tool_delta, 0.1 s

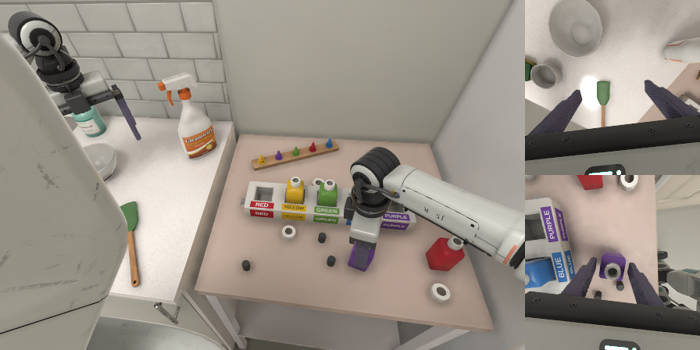R 199 607 290, 13 99 -6, -40 0 -92, 64. L -397 440 491, 0 100 0, 84 0 55, 128. Base. Camera 1538, -4 76 65, 100 6 0

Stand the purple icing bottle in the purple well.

R500500500500500500478 L500500500 B500500500
